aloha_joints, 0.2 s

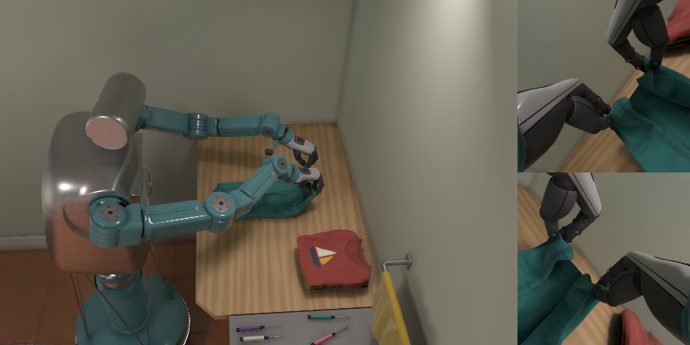R joints 87 -7 -84 44 33 -53 56, 717 49 882, 25 -2 -97, 96 17 24, 1, tips 14 36 125, 20 51 126, 4 52 127. L joints 63 19 -35 69 32 -57 6, 727 177 882, 25 -2 -97, -92 31 -24, 0, tips 14 -37 124, 24 -49 125, 3 -48 125. Torso joints 244. Base. Camera 337 -1163 2220, 11 70 -71, 99 -14 2
[1.105, 0.330, -0.615, 1.204, 0.556, -0.993, 0.110, 0.00, 0.014, -0.037, 0.124, 0.024, -0.049, 0.125, 0.003, -0.048, 0.125, 1.523, -0.122, -1.475, 0.761, 0.577, -0.919, 0.979, 0.01, 0.014, 0.036, 0.125, 0.020, 0.051, 0.126, 0.004, 0.052, 0.127, 0.244, 0.000, 0.000, 0.000]

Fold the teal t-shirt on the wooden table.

[1.106, 0.301, -0.621, 1.110, 0.551, -0.902, 0.077, 0.00, 0.017, -0.056, 0.118, 0.019, -0.036, 0.119, 0.004, -0.042, 0.122, 1.496, -0.184, -1.484, 0.607, 0.558, -0.816, 0.956, 0.00, 0.017, 0.057, 0.117, 0.020, 0.038, 0.120, 0.005, 0.044, 0.122, 0.244, 0.000, 0.000, 0.000]
